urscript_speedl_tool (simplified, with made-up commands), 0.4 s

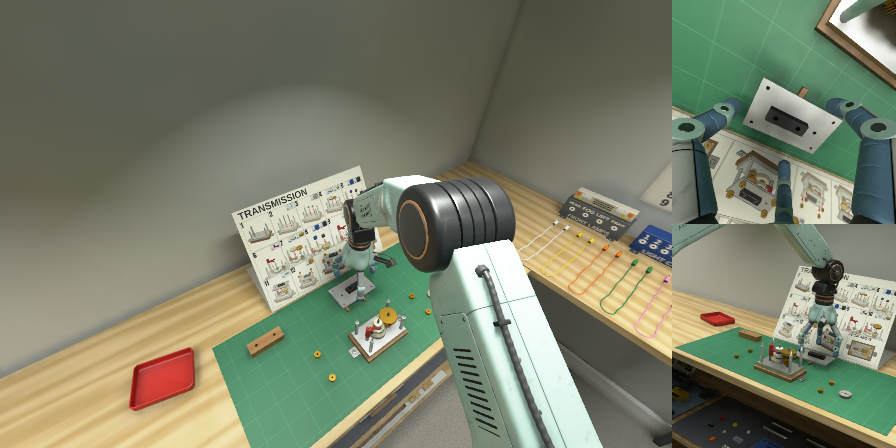R 60 676 526, 0 100 0, -82 0 -58, 105, tips 0 -61 147, 53 30 147, -52 30 147. Base. Camera 725, 0 66 75, 100 0 0

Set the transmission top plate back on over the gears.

speedl(in_tool([0.000, -0.003, 0.032, 0.00, 0.00, -0.03]), a=5)
rq_move(65)
set_thumb([0.000, 0.000, 0.000])
set_index([0.000, 0.000, 0.000])
set_middle([0.000, 0.000, 0.000])
set_base([0.000, 0.000, 0.000])
